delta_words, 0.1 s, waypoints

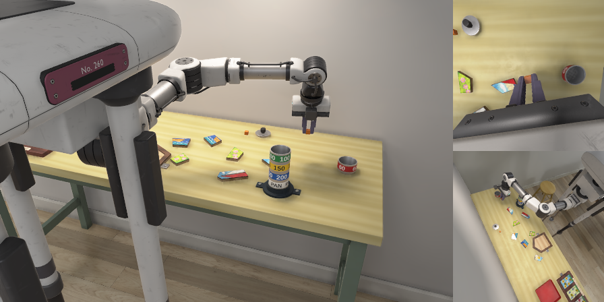R 257 535 1088, 7 95 29, 99 -3 -15, 13. Base. Camera 663, -1 49 87, 100 1 0

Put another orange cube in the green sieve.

R left 27 up 22 near 38 tipnear 2 cw 5 close 5 B500500500
